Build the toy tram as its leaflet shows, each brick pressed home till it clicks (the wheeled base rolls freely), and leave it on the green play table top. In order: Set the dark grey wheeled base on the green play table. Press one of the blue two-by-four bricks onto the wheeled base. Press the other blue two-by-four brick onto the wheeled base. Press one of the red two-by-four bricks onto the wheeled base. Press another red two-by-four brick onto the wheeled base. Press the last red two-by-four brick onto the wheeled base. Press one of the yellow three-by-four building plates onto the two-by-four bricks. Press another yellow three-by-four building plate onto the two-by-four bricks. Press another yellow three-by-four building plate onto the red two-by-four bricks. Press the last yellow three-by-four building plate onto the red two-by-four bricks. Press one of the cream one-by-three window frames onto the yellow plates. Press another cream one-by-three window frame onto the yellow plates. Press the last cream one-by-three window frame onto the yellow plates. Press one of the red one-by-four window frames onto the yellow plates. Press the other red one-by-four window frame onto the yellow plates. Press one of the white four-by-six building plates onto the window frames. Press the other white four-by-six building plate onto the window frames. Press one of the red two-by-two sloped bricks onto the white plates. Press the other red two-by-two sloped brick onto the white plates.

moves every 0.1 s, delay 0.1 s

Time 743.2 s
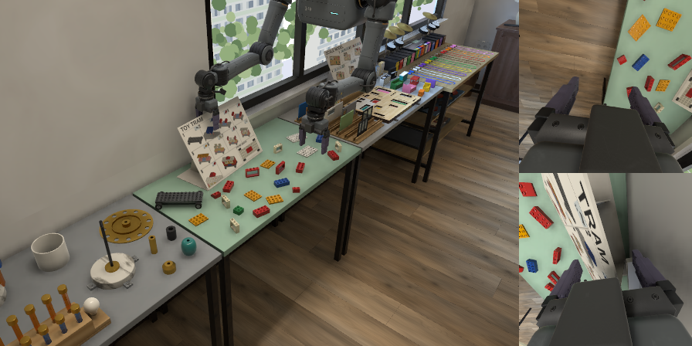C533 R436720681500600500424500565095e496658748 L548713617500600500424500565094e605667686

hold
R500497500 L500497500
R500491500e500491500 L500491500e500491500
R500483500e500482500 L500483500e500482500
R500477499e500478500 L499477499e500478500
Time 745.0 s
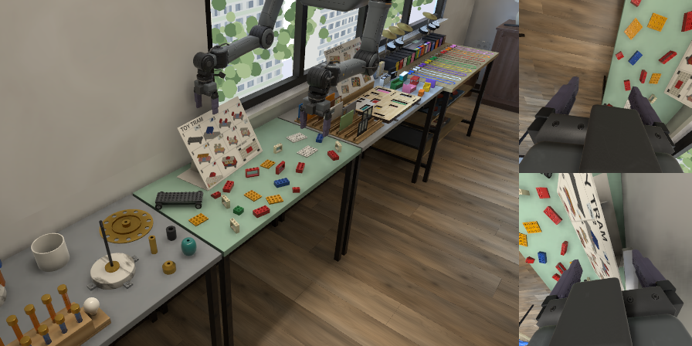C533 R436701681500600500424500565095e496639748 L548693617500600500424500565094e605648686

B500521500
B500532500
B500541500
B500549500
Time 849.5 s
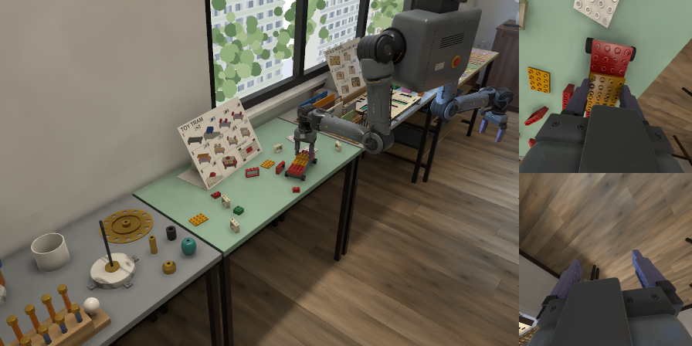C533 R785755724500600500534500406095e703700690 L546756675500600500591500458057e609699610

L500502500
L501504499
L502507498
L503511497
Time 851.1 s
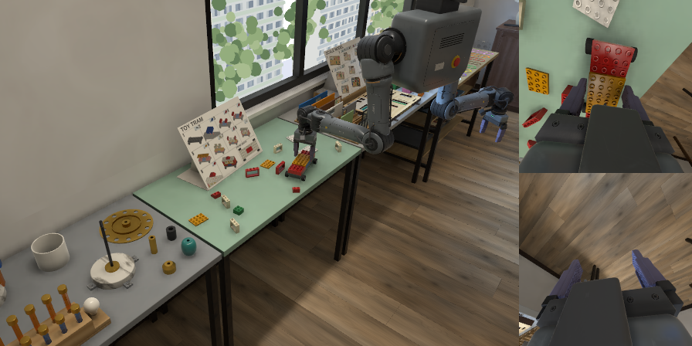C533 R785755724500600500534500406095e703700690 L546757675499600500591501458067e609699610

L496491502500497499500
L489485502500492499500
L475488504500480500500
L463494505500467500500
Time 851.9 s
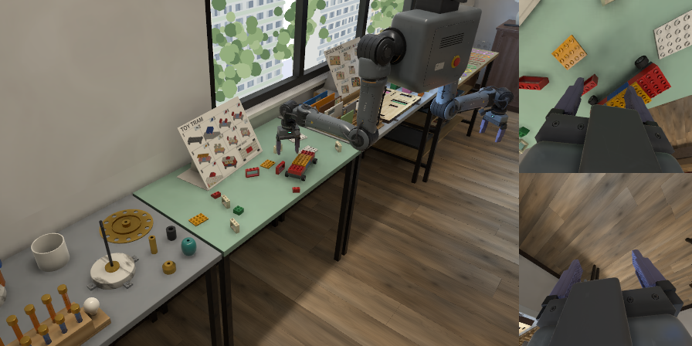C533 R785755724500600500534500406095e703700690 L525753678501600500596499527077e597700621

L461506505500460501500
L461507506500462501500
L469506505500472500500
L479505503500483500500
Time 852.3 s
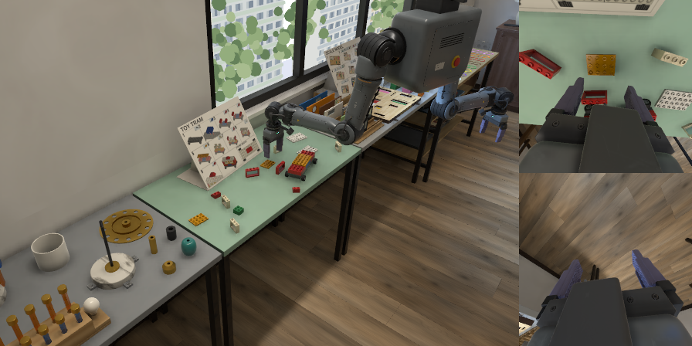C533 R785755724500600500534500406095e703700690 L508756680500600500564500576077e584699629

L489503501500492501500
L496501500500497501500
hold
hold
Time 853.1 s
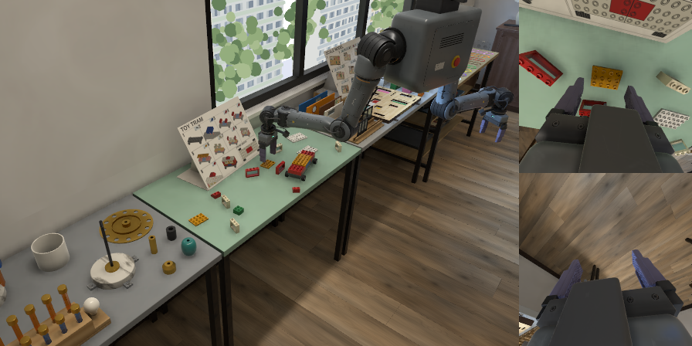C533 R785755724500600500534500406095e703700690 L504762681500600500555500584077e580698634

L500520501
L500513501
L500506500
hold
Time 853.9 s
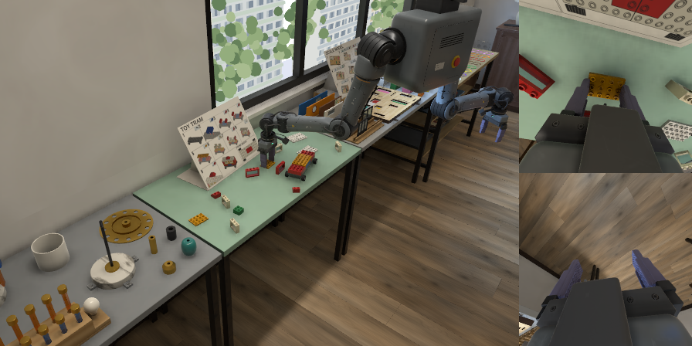C533 R785755724500600500534500406095e703700690 L504770681500600500554500584057e580697637

L500500500500500500490
L500500500500500500490
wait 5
L503488500500502500500
L509476501500506500500
L524470502500517500500
L539469505500530500500
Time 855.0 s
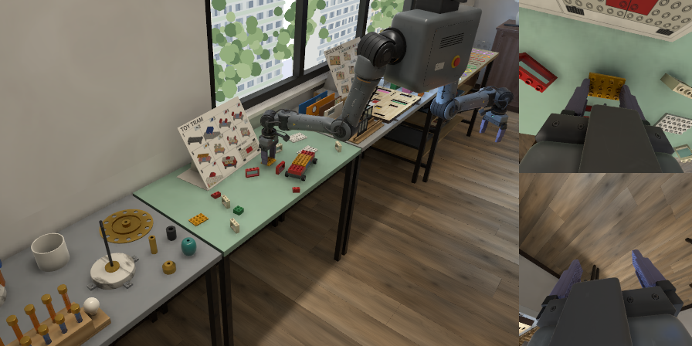C533 R785755724500600500534500406095e703700690 L506765681500600500558500582057e582698635

L546474505500538499500
L546480505500542499500
L543486506500544500500
L543491506500544500500
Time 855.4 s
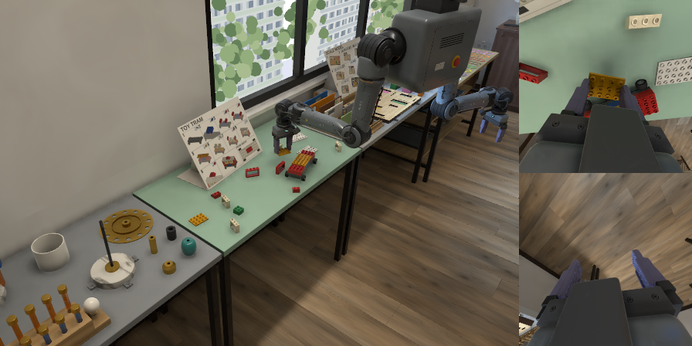C533 R785755724500600500534500406095e703700690 L524753683500600500591500540057e592700624

L545493505500543499500
L546496505500541499500
L539503505500532500500
L529509504500520500500
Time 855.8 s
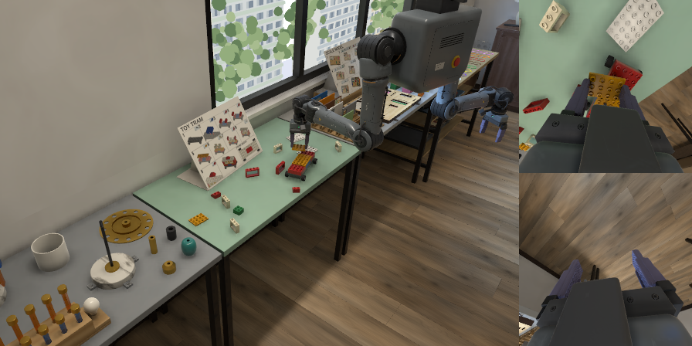C533 R785755724500600500534500406095e703700690 L544750686500600500597500476057e602700617

L515511502500510499500
L505510501
L500506500500500500500
L499504500
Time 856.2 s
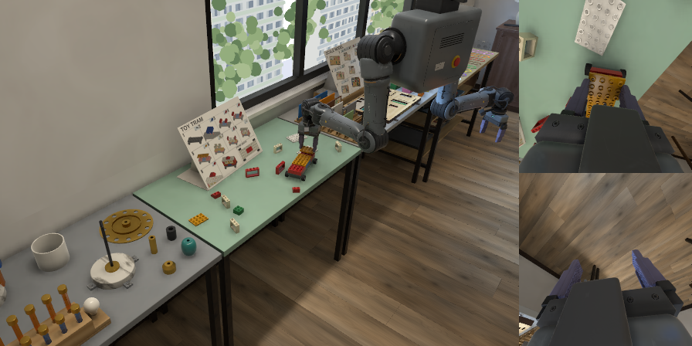C533 R785755724500600500534500406095e703700690 L552754687500600500590500457057e605700614

hold
L500501500
hold
hold
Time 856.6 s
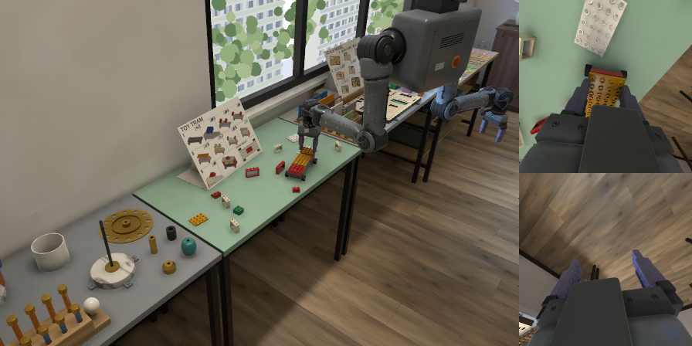C533 R785755724500600500534500406095e703700690 L552755687500600500590500457057e604700614

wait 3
L499501499
L499501499500499500500
L499501499
L499501499500499500500
L500502499
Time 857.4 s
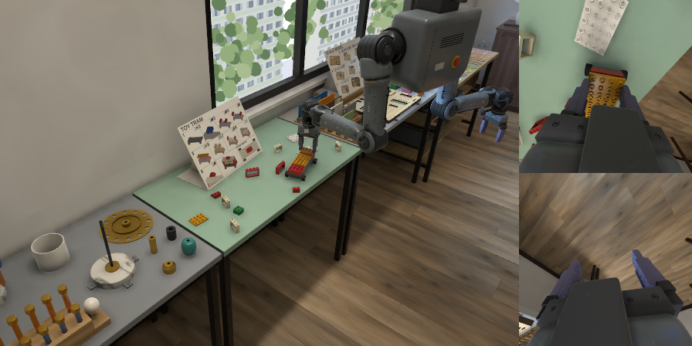C533 R785755724500600500534500406095e703700690 L551755686500600500591500458057e604699613

L500503499
L500503500
L500502500
L501504499
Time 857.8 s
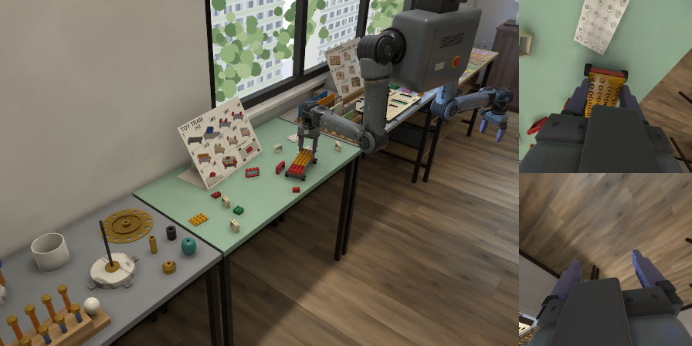C533 R785755724500600500534500406095e703700690 L551756686500600500591500459057e605699613

L502507497
L503511496
L504515495499500499500
L505518493
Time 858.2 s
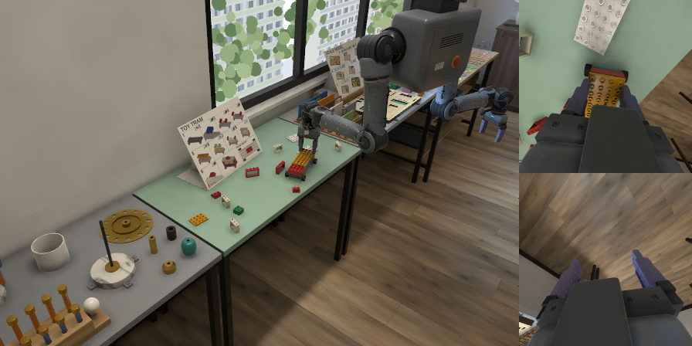C533 R784756724500600500534500406095e703700691 L551757686500600501591501459057e605699613

L506520493
L507519493
hold
hold
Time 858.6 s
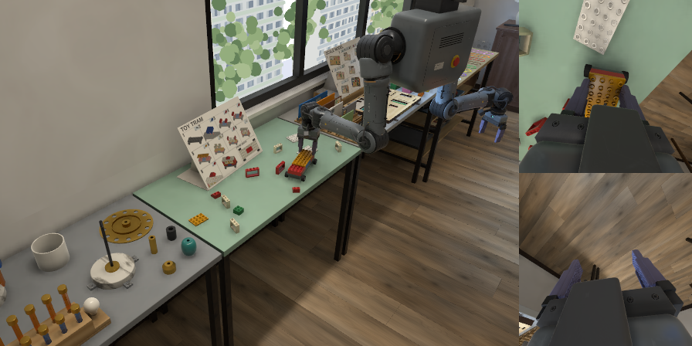C533 R784756724500600500534500406095e703700691 L551757685500600501591500459057e605699612

L504510498
L502502502499500500510
L501500502
hold
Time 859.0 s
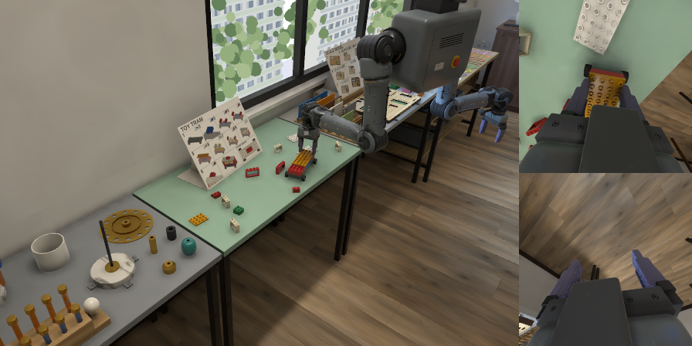C533 R785756724500600500534500406095e703700690 L551757686500600500591500459057e604700613

hold
hold
hold
L499498500500500500511
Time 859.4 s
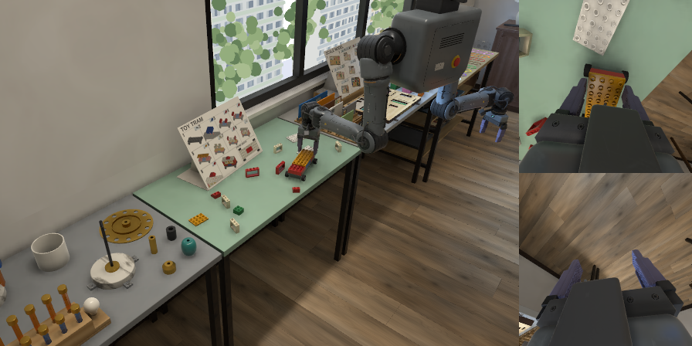C533 R785755724500600500534500406095e703700690 L551757686500600500591500459067e604700613

L498491496500498500500
L496484490501494500500
L489486474500485500500e511498490
L482491457500476500500e515496487
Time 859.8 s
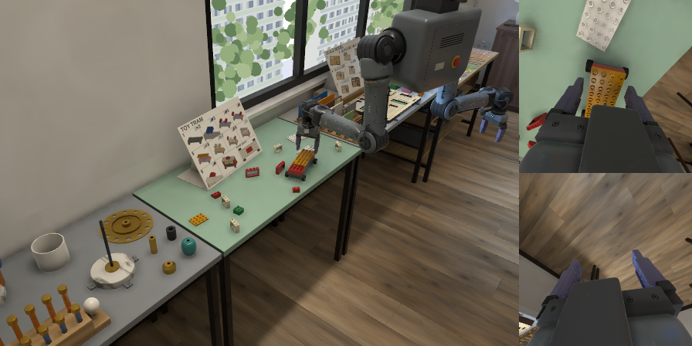C533 R785755724500600500534500406095e703700690 L550753684500600500593500463078e606699612

L477496448500468500500e519496489
L477499446500463500500e518496494
L477500447500461500500
L477500449499459500500
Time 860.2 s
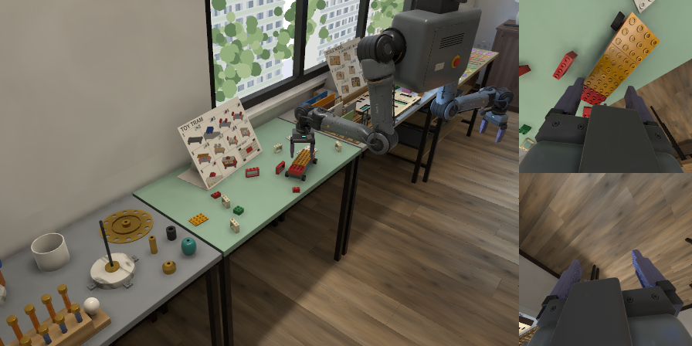C533 R785755724500600500534500406095e703700690 L541751663500600501600500508078e614698608

L478500450499458500500
L479500452500459500500
L480500455500459500500
L480500456499459500500
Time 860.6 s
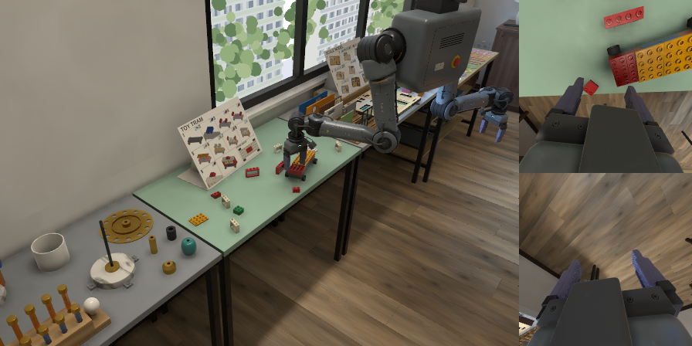C533 R785755724500600500534500406095e703700690 L532751640500600501576499565078e617697612

L480500456499459500500
L480500457499459500500
L481500458499459500500
L481499458499459500500
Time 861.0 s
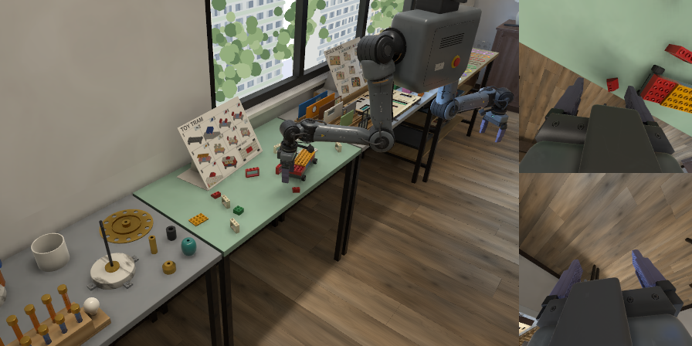C533 R785755724500600500534500406095e703700690 L523751621500600500522500597078e612699615

L482500458500459500500
L482500458500460500500
L481499458499460500500
L481499457499459500500
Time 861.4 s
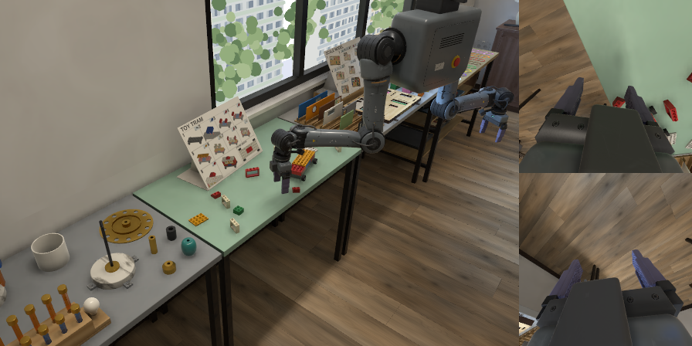C533 R785755724500600500534500406095e703700690 L516751602500600501460499592078e602700614

L481500456499459500500
L481500456500460500500
L480499456500460500500
L479499454499459500500
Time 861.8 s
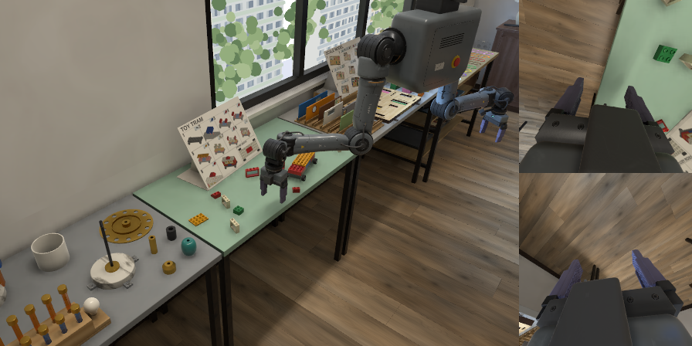C533 R785755724500600500534500406095e703700690 L507750582500600500414500550078e588699610

L479499452499459500500
L479499450499460500500
L477499448499461500500
L476499446499461500500
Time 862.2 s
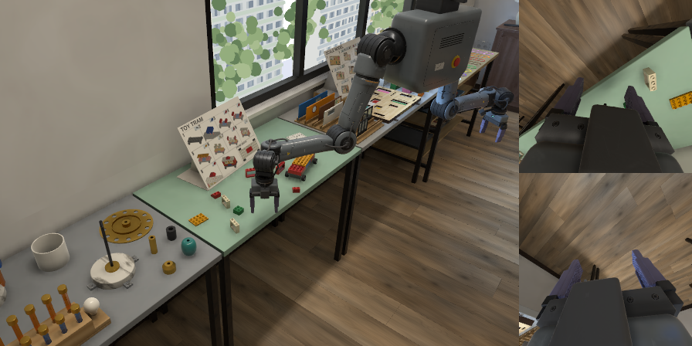C533 R785755724500600500534500406095e703700690 L498750561500600500401500489078e569694604

L477499447499464500500
L479499451499470500500
L484499463499479500500
L489499475499487500500
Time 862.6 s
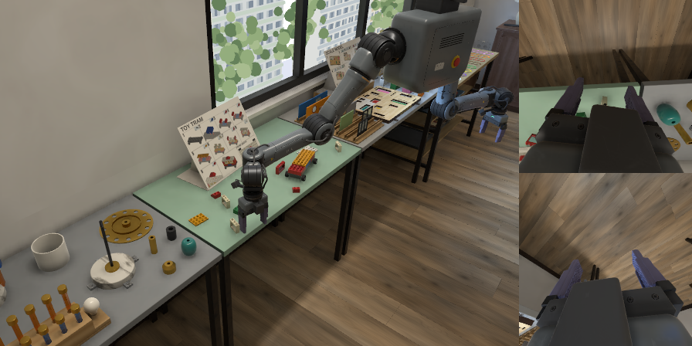C533 R785755724500600500534500406095e703700690 L489750538501600501421501439078e546679596

L495500488
L498500496499499501500
hold
hold
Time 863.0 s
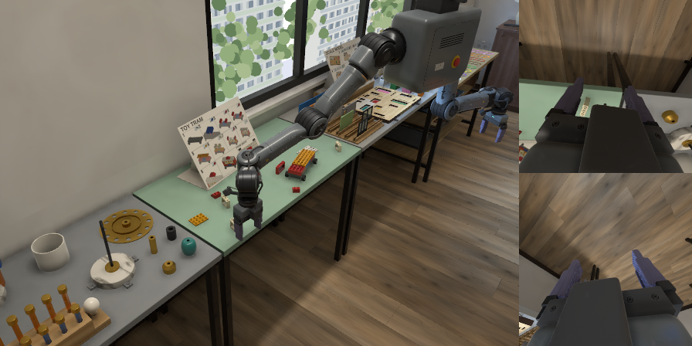C533 R785755724500600500534500406095e703700690 L485749531500600500429500430078e541672591

B501500500
B506502500
B517504500
B529507500
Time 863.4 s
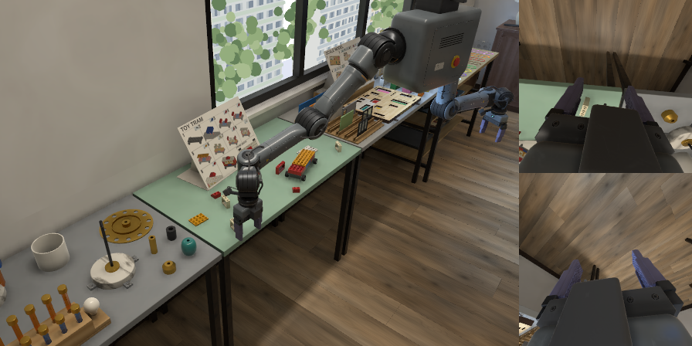C533 R784755724500600500534500406095e702700691 L485750532500600500429500430078e540672592

B539510501
B548513501
B555514501
L499500501 B559515500
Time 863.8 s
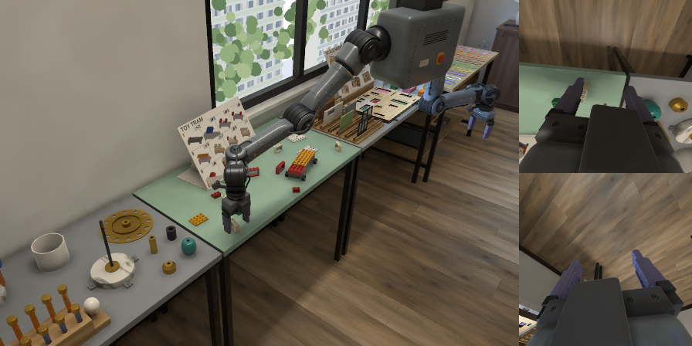C533 R771755735500600500534500406095e689700702 L473750542500600500429500430078e528672603

B561515500
B560515501
B557514501
B552513501
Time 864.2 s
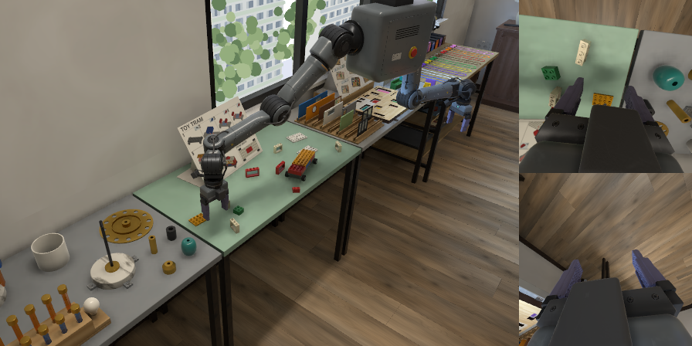C533 R750755754500600500534500406095e668700720 L452750561500600500429500430078e507672620

B544511501
B535509500
B525507500
B513504500
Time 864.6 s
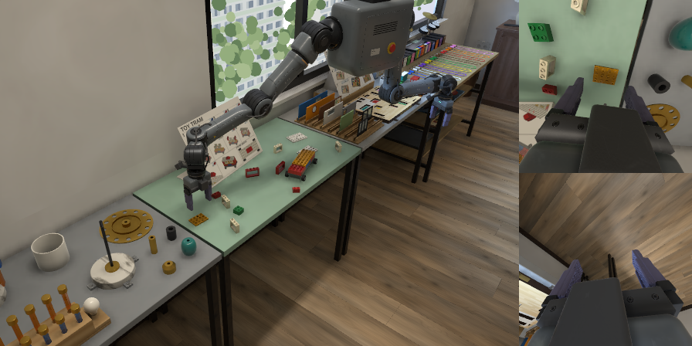C533 R734755768500600500534500406095e652700734 L436750574500600500429500429078e491672634

hold
hold
hold
hold
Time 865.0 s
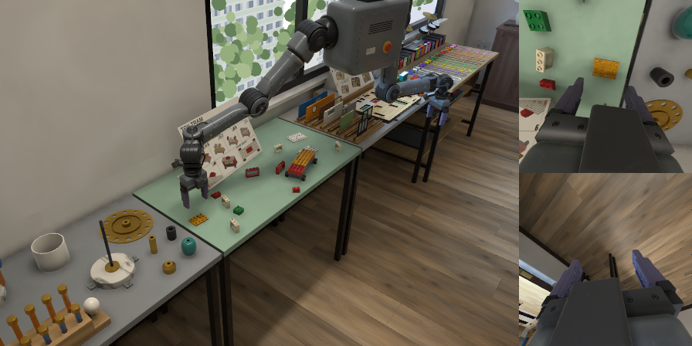C533 R732755770500600500534500406095e650700736 L434750576500600500429500429078e489672636

hold
hold
hold
R500502500 L500502500
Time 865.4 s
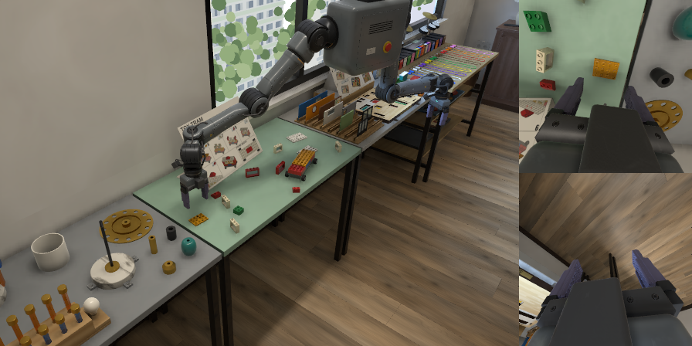C533 R732755770500600500534500406095e650700736 L434750576500600500429500429078e489672636

R500509500e500509500 L500509500e500509500
R500516500e500517499 L500516500e500517500
R500517500e500520499 L500518500e500520500
R500513500e500515499 L500513500e500515500
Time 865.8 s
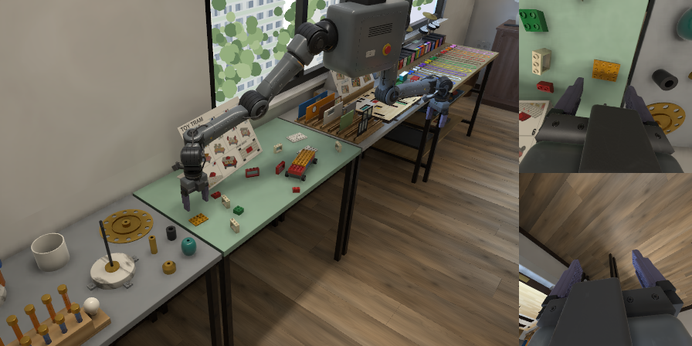C533 R731760770500600500534500406095e650704736 L434754576500600500429500429078e489676636

Le500507500
R500501500
hold
L500501500
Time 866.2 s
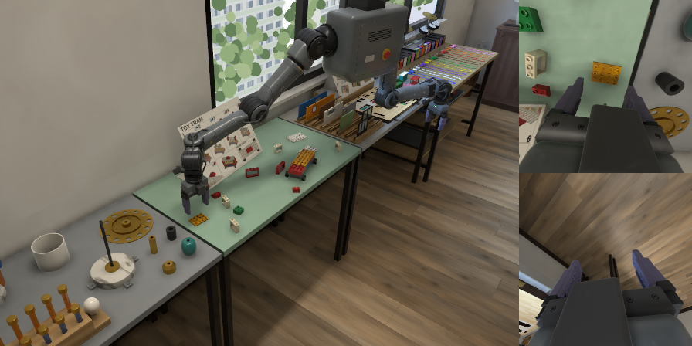C533 R732763770500600500534500406095e650708736 L433757576500600500429500429078e489680636

hold
L500501499
L501508499
L503517498
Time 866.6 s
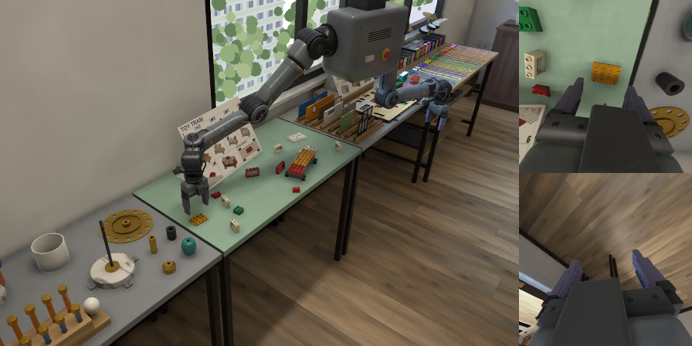C533 R732763770500600500534500406095e650708736 L433757576500600500429500429078e489679636

L503524498
L501525499500501500488
L500519500
L499512500
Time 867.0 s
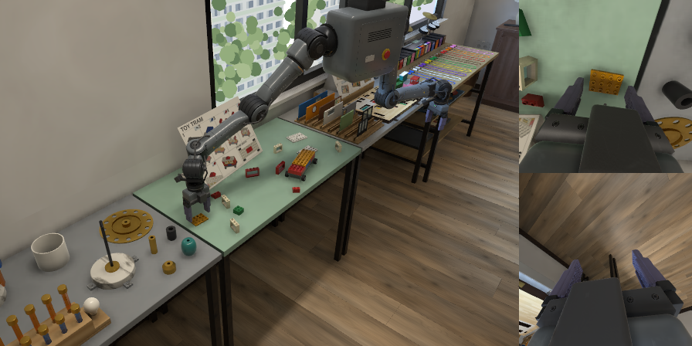C533 R732763770500600500534500406095e650708736 L435767575500600500429500430078e488677634

hold
L500501500
L500500500
L500500500500500500460
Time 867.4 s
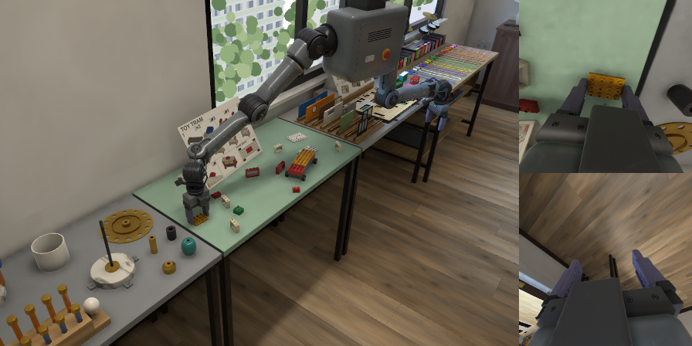C533 R732763770500600500534500406095e650708736 L434770575500600500429500430066e488676632

L500500500500500500460
L500500500500500500490
L500500500500500500490
L500500500500500500490
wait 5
R500498500 L500498500
R500491500e500491500 L500491500e500490499
